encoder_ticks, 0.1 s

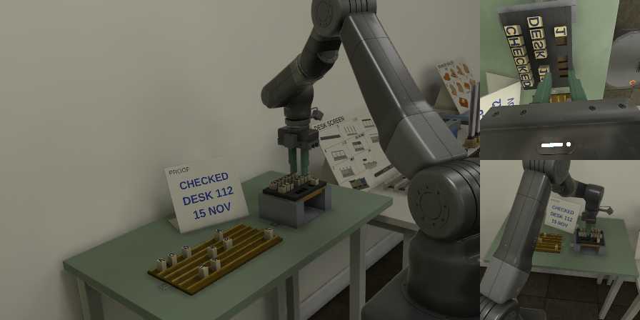R joints 22 52 66 0 62 68, 597 -290 150, 0 0 -100, -100 0 0, 27. Torso joints 504. Base. Camera -202 784 609, 66 -69 -30, -73 -68 -6
2300,2643,2793,2048,2754,2819,27,504,0,0,2048

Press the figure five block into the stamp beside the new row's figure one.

2231,2620,2846,2049,2725,2887,27,504,0,0,2048
